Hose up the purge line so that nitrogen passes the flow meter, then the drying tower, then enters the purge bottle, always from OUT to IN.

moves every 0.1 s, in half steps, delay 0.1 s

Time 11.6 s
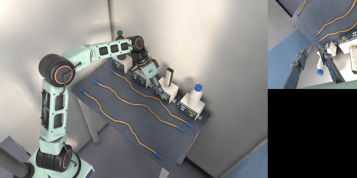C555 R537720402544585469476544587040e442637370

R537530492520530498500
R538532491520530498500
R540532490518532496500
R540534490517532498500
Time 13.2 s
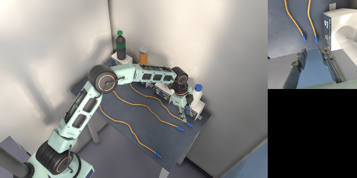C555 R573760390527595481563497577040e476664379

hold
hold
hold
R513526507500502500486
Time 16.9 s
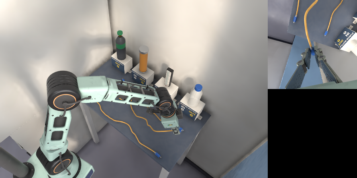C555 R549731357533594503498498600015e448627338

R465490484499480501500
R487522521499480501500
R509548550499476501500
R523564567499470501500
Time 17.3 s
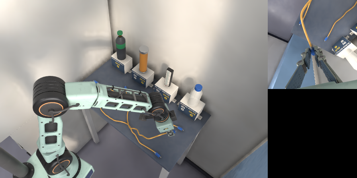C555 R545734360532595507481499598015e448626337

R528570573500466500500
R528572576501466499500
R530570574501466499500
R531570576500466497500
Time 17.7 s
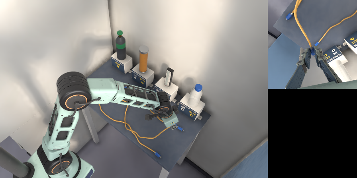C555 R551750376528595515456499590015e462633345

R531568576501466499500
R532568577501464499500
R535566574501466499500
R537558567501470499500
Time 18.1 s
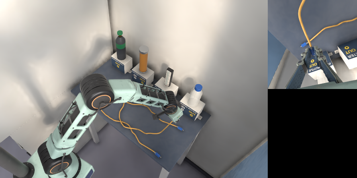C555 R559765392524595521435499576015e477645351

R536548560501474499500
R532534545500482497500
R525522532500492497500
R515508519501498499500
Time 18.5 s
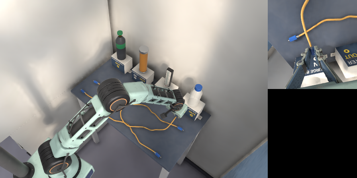C555 R565773402521595524425500566015e486655355

R506502506
hold
hold
R501500504
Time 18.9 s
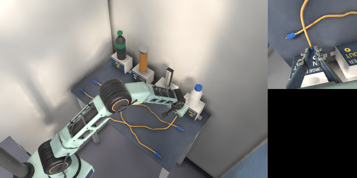C555 R566773403521595525425500566015e487655355

R504502507
R507502507
R507502507
R506500506
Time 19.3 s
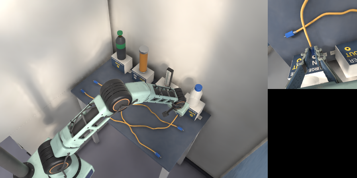C555 R567774404521595525425500566015e487657357

R507498507501500499500
R510498510
R510498513501500499500
R512496516
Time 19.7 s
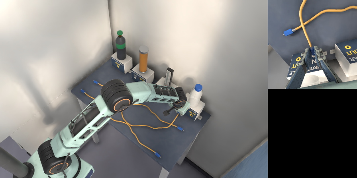C555 R568774406521595525425500566015e488658357

R517494520503500497500
R519494523504500496500
R523492527
R528492532506500492500
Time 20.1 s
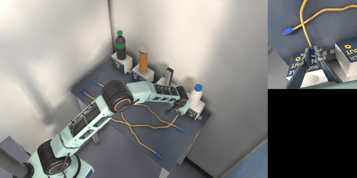C555 R569774406519595524425499566015e489660358

R529490536507500490500
R529490536
R526492533
R515496519
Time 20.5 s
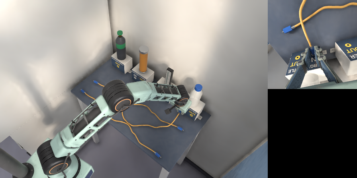C555 R570773407520595524425499566015e489660359

R504500507506500494500
R499502501503500497500
R494502497
R494502497500500500500
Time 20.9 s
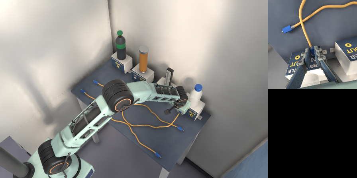C555 R570774407522594525425500566015e488658358

Re496500507
hold
hold
R494502497499500501518
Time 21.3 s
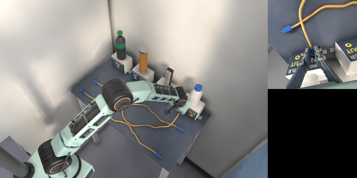C555 R570774407523594526425500566015e488658358

hold
hold
hold
hold
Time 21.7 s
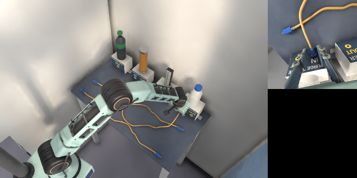C555 R569774407522594525425500566033e488658358

hold
R492476491500498500500
R480454485500496500500
R458438493500490500500
R436442509499484501500
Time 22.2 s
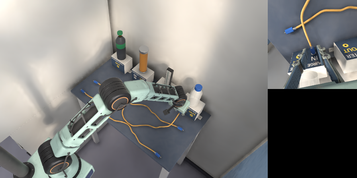C555 R566767405522594526423500564033e483651355

R420462529499482501500
R414486546500482500500
R413498556500480500500
R412500559499480501500
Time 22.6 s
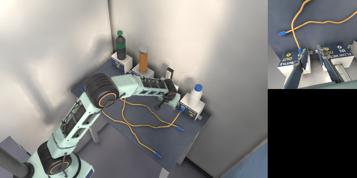C555 R549761412518594528415500553033e474644355

R411500558499482501500
R412500559501482501500
R412500559501480501500
R412500559499480501500
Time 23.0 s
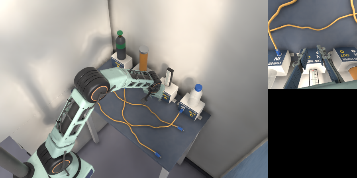C555 R530761425514594530409500541033e467641358

R412500559500482500500
R413500556500482500500
R413500556501482501500
R414504558501482501500
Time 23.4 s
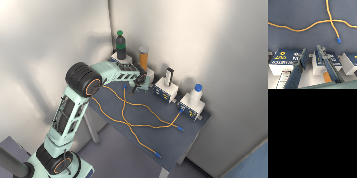C555 R510760438510594532404501527033e460639363

R417512558500480500500
R424520556499482501500
R440528547500486500500
R458530534501490501500
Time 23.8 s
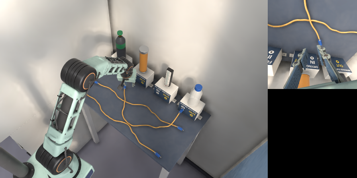C555 R493764450505595532401500514033e456642369

R477518519501494501500
R493506507
hold
hold
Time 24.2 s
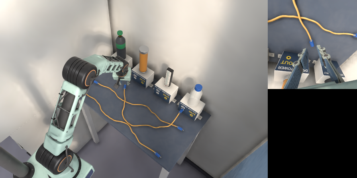C555 R489767454503594533401500510033e457643371

R501522501500502500500
R500542506
R500550508500502500500
R500544508500504500500
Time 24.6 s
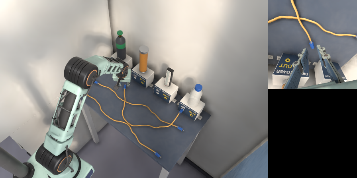C555 R489773455504594533401500511033e459647375

R501536504
R500526503
R499514501
R499506501
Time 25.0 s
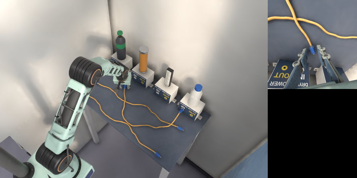C555 R489780456504595532401500513033e460650378

hold
hold
R500500500500500500468
hold
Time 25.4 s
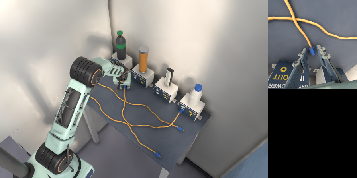C555 R489781456504594533401500513033e460651378

hold
hold
hold
hold
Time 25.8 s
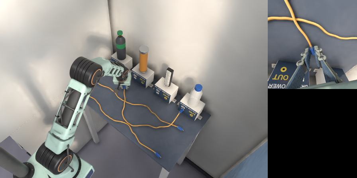C555 R489781456504594533401500513015e460651378

hold
hold
R506484500500506500500
R511470500500514500500
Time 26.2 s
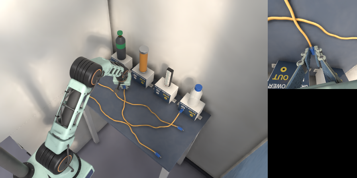C555 R489780456505594533401500515014e459650378

R517464498500522500500
R524468493500530500500
R531474492500534500500
R534484489500534500500
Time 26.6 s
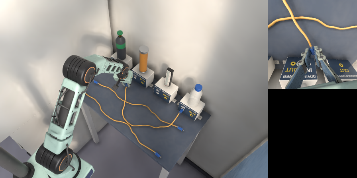C555 R494773455511594531406500535014e454647378

R537492489500532500500
R538496488499532499500
R541502488499534499500
R540506492501532499500
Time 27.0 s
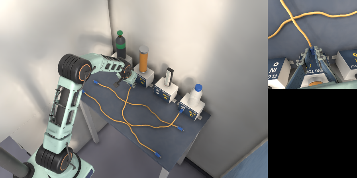C555 R503772452519594527418500557014e450647380

R537508498500522500500
R533508499500510500500
R520508500
hold
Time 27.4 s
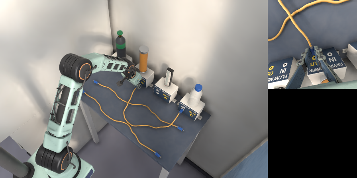C555 R509773452521594525424500565014e451650383

hold
R499498499
R501500499500502500500
R503500503503502497500
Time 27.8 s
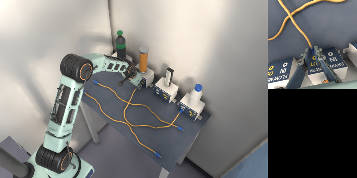C555 R510773452522594525425500566014e451650383

R505502509504502496500
R507502510504502496500
R508502509503500497500
R508500509
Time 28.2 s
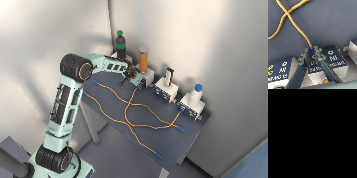C555 R511774453524593528425500566014e451651384

R508500509
R510500510501500499500
R510498513
R512496516
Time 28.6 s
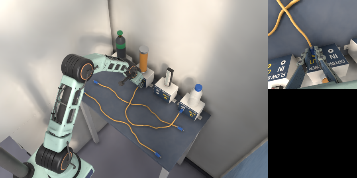C555 R512774455524593528425500566014e452652384

R515494519503500497500
R519492523
R522492526507500496500
R526490530509500495500
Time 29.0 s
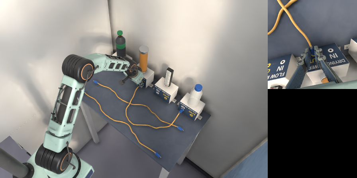C555 R513774455523594526425500566014e452654385

R529490533509500492500
R530490535
R523490527
R514494517509500495500
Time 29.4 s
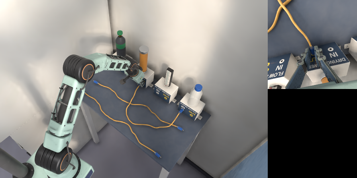C555 R514774456523594526425500566014e453654386

R506498506507500496500
R500498500
R496498496501500499500
R496498496
